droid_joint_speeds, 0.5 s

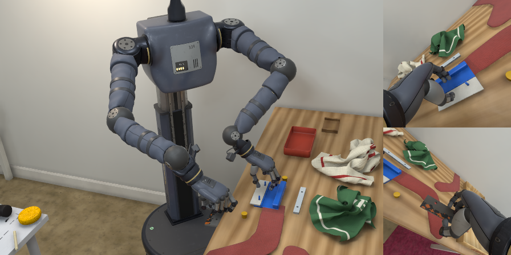R joints 63 24 -56 51 79 -54 -34, 719 -159 144, 5 5 -100, 69 72 8, 21, tips 16 22 107, 17 70 108, 6 45 63, -10 43 56, -22 42 51. L joints 79 12 -120 85 -132 86 -44, 551 102 46, 5 7 -100, -68 -73 -8, 34, tips 15 -22 124, 24 -71 125, 6 -72 125, -10 -40 64, -21 -39 57. Torso joints 770. Camera 1695 -594 1025, -82 31 -48, 39 92 -7

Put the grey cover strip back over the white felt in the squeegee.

[0.00, 0.00, 0.00, 0.00, 0.00, 0.00, 0.00, 0.94, 0.000, 0.000, 0.000, 0.000, 0.000, 0.000, 0.000, 0.000, 0.000, 0.000, 0.000, 0.000, 0.000, 0.000, 0.000, 0.07, 0.25, 0.03, -0.36, 0.10, -0.45, -0.54, 0.75, 0.000, -0.009, -0.002, -0.002, 0.008, -0.002, 0.000, 0.007, -0.003, 0.000, 0.000, -0.003, -0.001, -0.002, -0.001, 0.000]
